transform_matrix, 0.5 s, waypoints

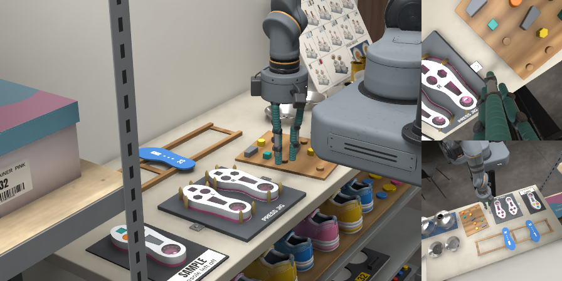R 344 -65 68, -1 0 -100, 8 -100 0, 27. Camera -386 1154 740, 55 -73 -41, -80 -60 -2
matrix: 0.997 0.082 -0.010 0.344 0.082 -0.997 0.004 -0.065 -0.009 -0.005 -1.000 0.068; gripper: 0.027

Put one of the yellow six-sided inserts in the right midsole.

matrix: 0.829 0.559 -0.014 0.351 0.559 -0.829 0.003 -0.201 -0.010 -0.010 -1.000 0.060
